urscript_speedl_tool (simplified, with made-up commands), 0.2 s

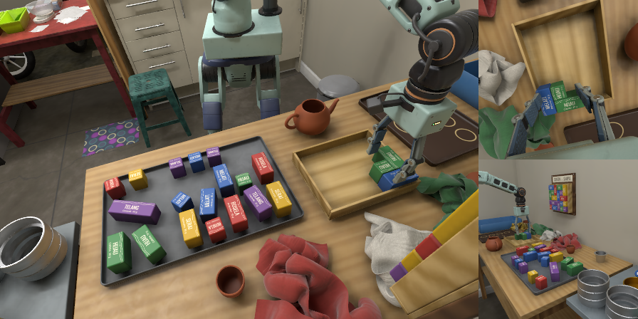R 300 480 390, -1 100 0, -32 0 95, 80. Camera 1352, -6 75 65, 100 8 0

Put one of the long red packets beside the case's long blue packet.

speedl(in_tool([0.001, 0.000, -0.050, 0.00, 0.00, 0.00]), a=5)
rq_move(107)
